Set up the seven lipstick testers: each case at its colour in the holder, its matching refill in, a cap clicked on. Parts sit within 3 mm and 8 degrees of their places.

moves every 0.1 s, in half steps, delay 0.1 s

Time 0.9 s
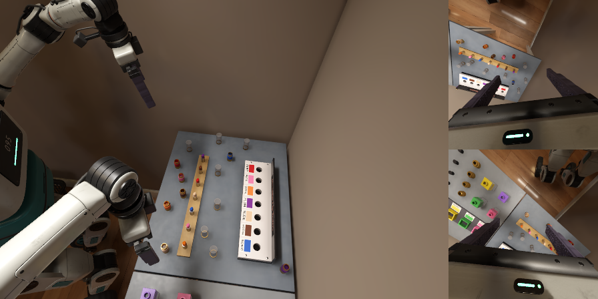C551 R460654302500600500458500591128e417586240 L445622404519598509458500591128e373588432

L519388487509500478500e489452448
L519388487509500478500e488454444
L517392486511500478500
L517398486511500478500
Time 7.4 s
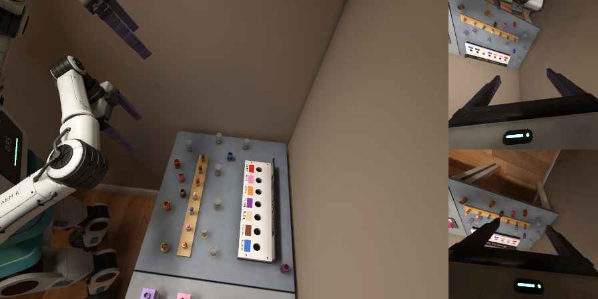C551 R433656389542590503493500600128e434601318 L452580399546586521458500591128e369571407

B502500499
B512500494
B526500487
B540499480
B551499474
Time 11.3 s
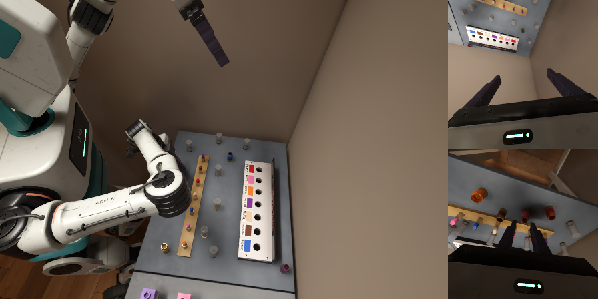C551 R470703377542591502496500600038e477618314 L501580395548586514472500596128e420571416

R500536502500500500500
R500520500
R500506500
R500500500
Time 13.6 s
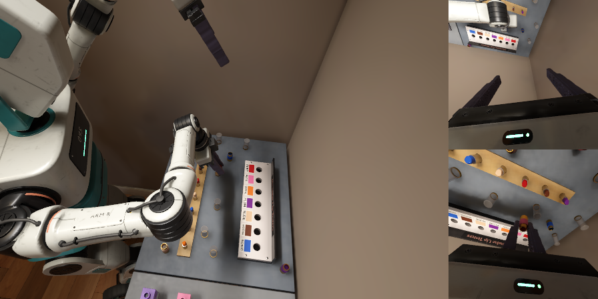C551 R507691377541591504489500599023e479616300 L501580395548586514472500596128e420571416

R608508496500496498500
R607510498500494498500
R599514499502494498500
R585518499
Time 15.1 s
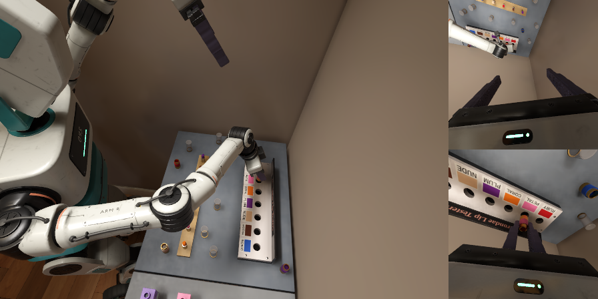C551 R548697375541591507483500599023e479626308 L501580395548586514472500596128e420571416

hold
R502510502
R502518502
R502522502
R502522500
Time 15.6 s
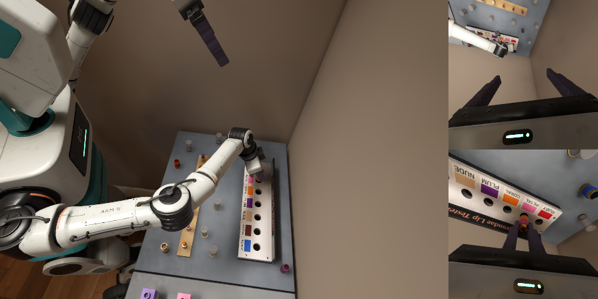C551 R548699376541591507483500599023e479627309 L501580395548586514472500596128e420571416

R500522498
R500522500500498500515
R500512500
R500504500
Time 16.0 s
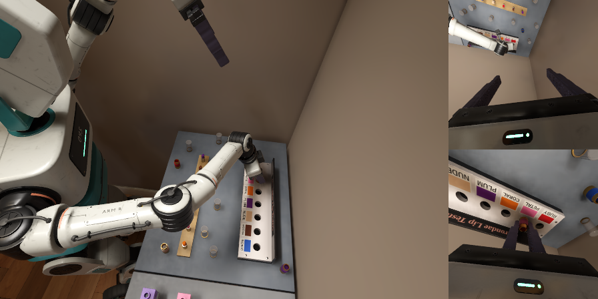C551 R548704376541591507483500598023e478630310 L501580395548586514472500596128e420571416

hold
R500496500
R496476501500498498500
R491452503500496498500
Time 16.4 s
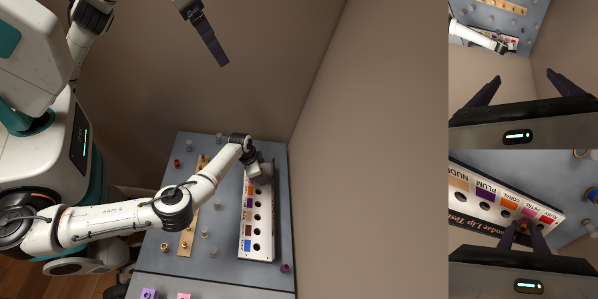C551 R548704376541591507482500598038e479630310 L501580395548586514472500596128e420571416

R475430506502492498500
R454422511502488498500
R429442516500488498500
R408472521500488498500
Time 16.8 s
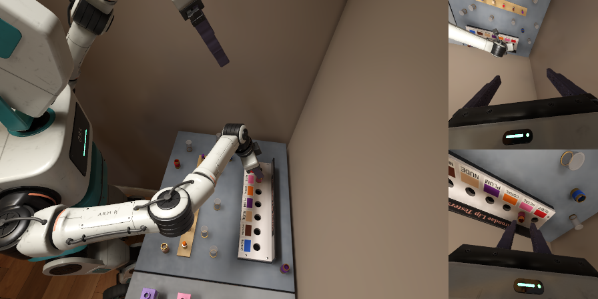C551 R542690377542590511476499597038e479622304 L501580395548587514472500596128e420571416

R397494523500488498500
R395506525500488498500
R395512525500488500500
R395512525500488500500
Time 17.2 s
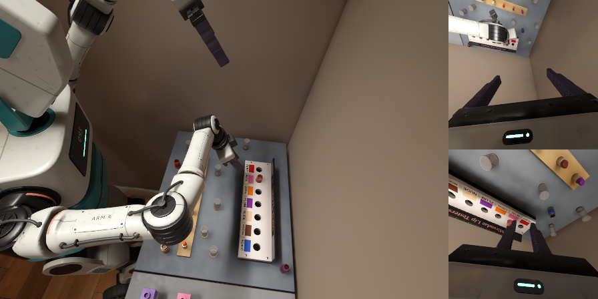C551 R521687382544589515468500595038e479617299 L501580395548587514472500596128e420571416

R395512525500488498500e496486516
R395512525500488498500
R397512525500488500500
R397512527502488500500
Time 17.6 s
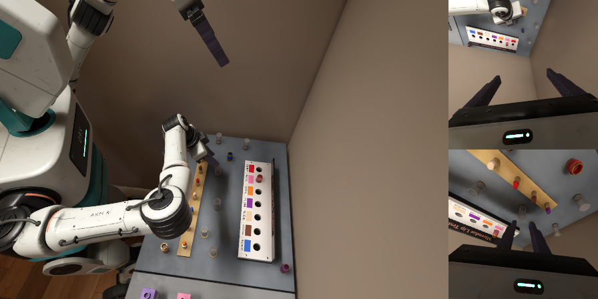C551 R498690387544588519459500591038e478615302 L501580395548587514472500596128e420571415

R397516525502488498500
R397520523500488498500
R408526521500488498500
R422532519500490500500
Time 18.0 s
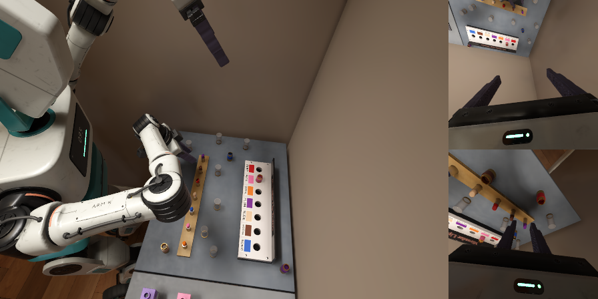C551 R475693393543587524451500587038e477615311 L501580395548587514472500596128e420571415

R452532511500494500500
R479526505
R494516501
hold
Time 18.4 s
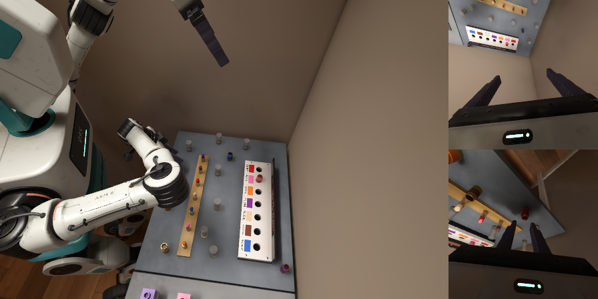C551 R463699395543587526447500585038e475618319 L501580395548587514472500596128e420571415

hold
hold
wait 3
R502500498
hold
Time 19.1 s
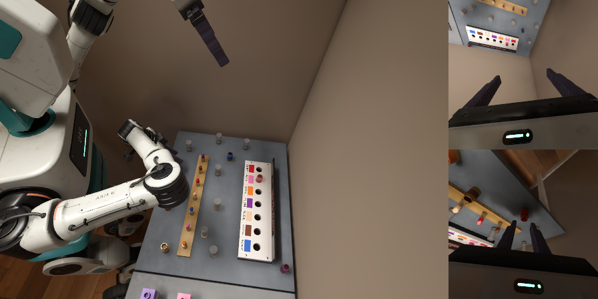C551 R463700396542587527447500585038e475619319 L501580395548586514472500596128e420571415

hold
hold
R500520502
R500540502
R500542500
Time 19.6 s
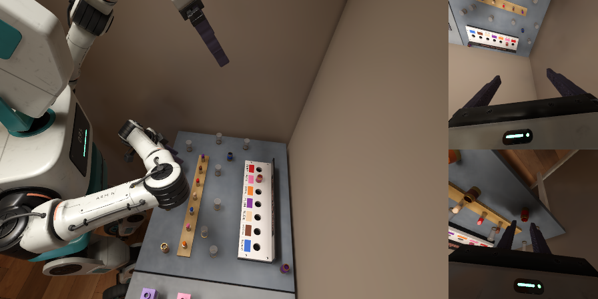C551 R464702396542587527447500585038e475620319 L501580395548586514472500596128e420571415

R500532500
R498518500
hold
hold
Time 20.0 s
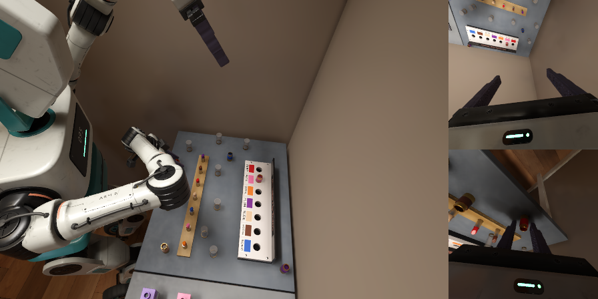C551 R464709396542587526447500585038e475624320 L501580395548586514472500596128e420571415

R500500500500498500462
hold
hold
hold
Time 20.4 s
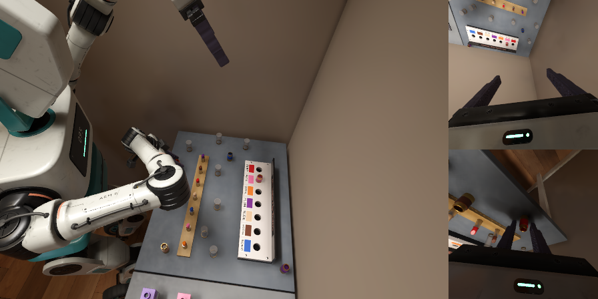C551 R463709396542587527446500584038e475624320 L501580395548586514472500596128e420571415

hold
hold
R500498500
R502482500
R506464501
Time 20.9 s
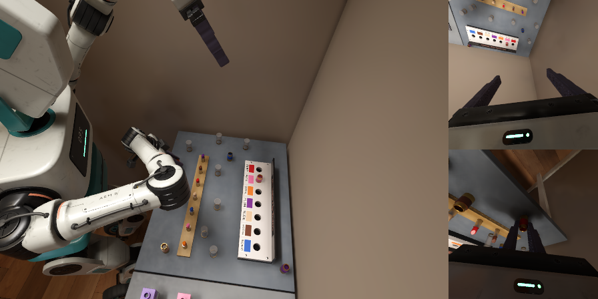C551 R463708396542587527446500584023e475624320 L501580395548586514472500596128e420571415

R525442498
R549430495
R574440495
R590458495
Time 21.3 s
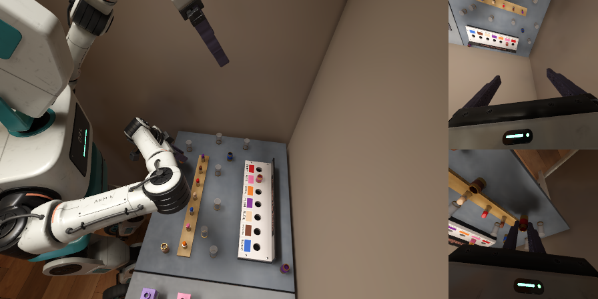C551 R471696395542587527446500584023e476617315 L501580395548586514472500596128e420571415

R600476493
R604488491
R606500492
R604506493
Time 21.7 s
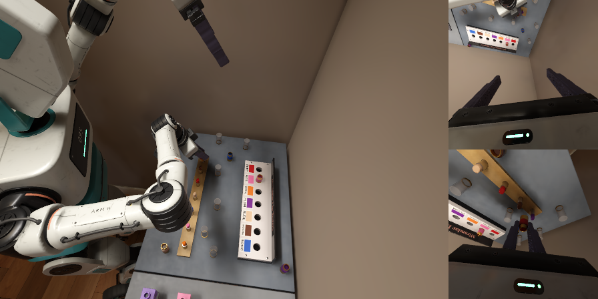C551 R493691393542587527446500584023e478615304 L501580395548586514472500596128e419571415

R604508493
R604508491
R604508491
R604508491
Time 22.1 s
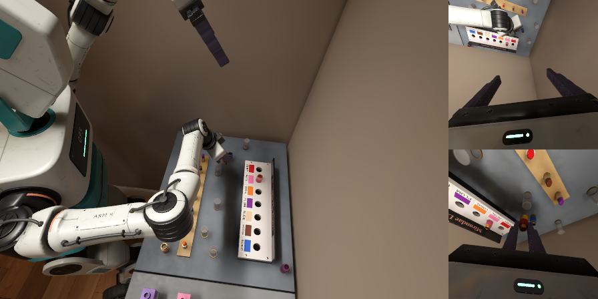C551 R516693392542587527446500584023e479619301 L501580395548586514472500596128e419571415

R604508493
R600510495
R592510494
R581510496
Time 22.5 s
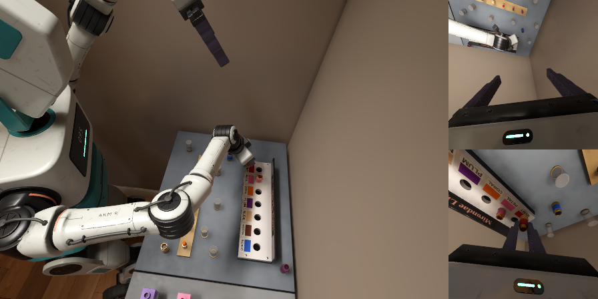C551 R539695390541587527446500584023e479624304 L501580395548586514472500596128e419571415

R555512496
R526514500
R510508501
R502502500
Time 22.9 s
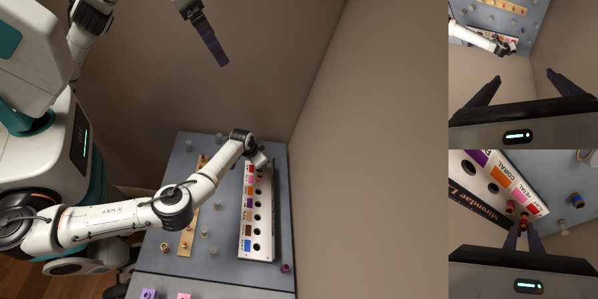C551 R549698389542587527446500584023e478629310 L501580395548586514472500596128e419571415

hold
hold
R500504500
R500510502
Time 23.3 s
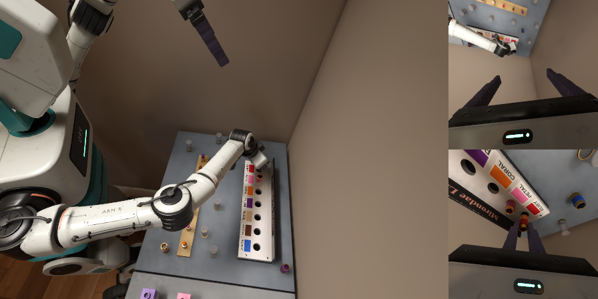C551 R549698389542587527446500584023e478629310 L501580395548586514472500596128e419571415

R498518502
R498520500
R500522500
R500520500500500500515
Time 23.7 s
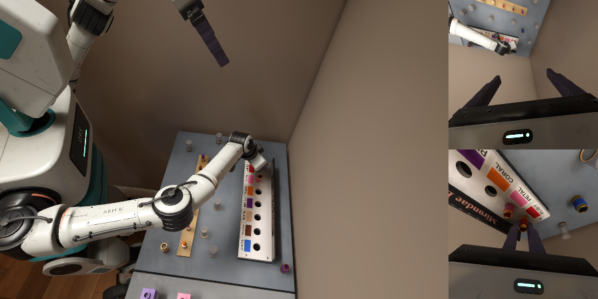C551 R549702389542587527446500584023e478631310 L501580395548586514472500596128e420571415

R500512502
hold
hold
R498496500
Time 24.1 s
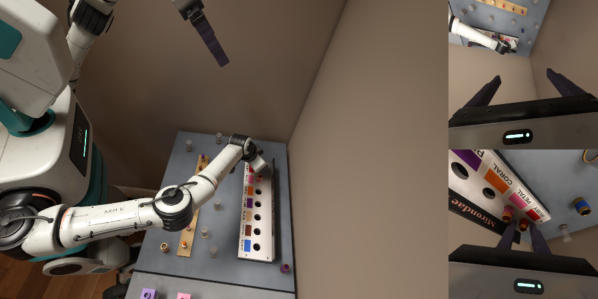C551 R549704389542587527446500584038e478632311 L501580395548586514472500596128e420571415

R498478500500504500500
R500454500500506502500
R500428502499510504500
R493414503497512504500
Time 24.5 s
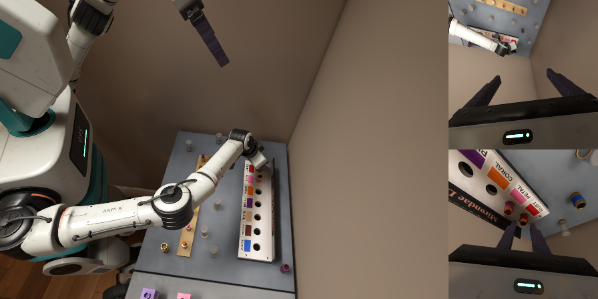C551 R549699389542587526448500586038e478630311 L501580395548586514472500596128e420571415

R476426513497512504500
R458454524497512504500
R440498535497512504500
R429532542497514504500
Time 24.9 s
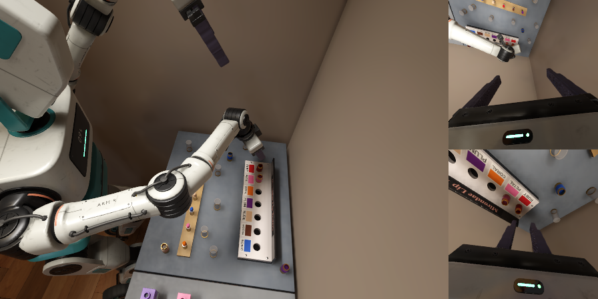C551 R544684392542588521456500590038e477621314 L501580395548586514472500596128e420571415

R425548543499514504500
R427548544499512504500
R434546539497510504500
R443542532497510504500
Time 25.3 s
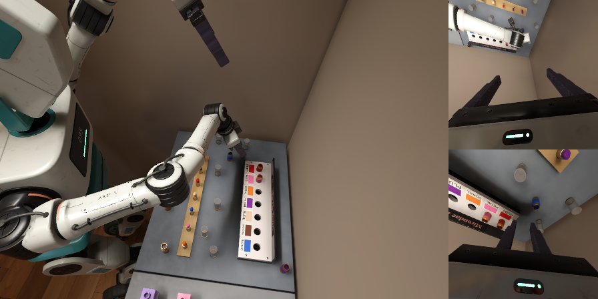C551 R526694403541590515466500594038e475622321 L501580395548587514472500596128e420571415

R463534521
R482524509500502502500
R495512503
hold
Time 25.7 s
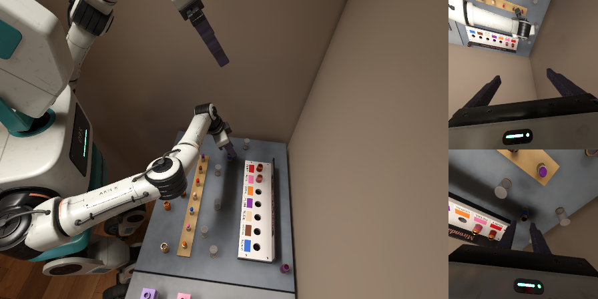C551 R519700406540591512470500595038e473625327 L501580395548586514472500596128e419571415

hold
hold
R500520498
R500540498
R500542500
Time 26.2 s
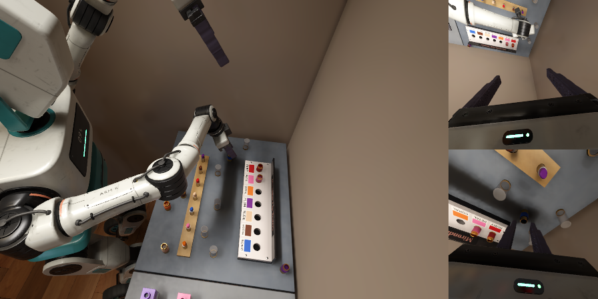C551 R519703406540591512470500595038e473626327 L500580395548586514472500596128e420571415

R500532500
R500518500
hold
R500500500
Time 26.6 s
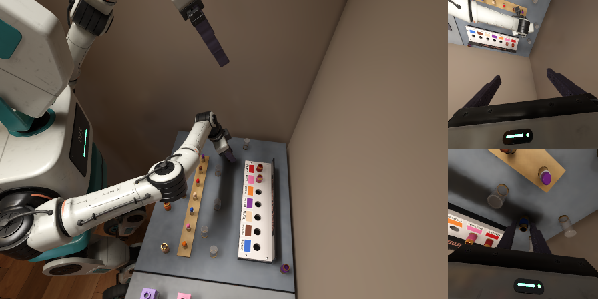C551 R519709406540591512470500595038e472630328 L501580395548586514472500596128e420571415

R500500500500500500462
hold
hold
hold
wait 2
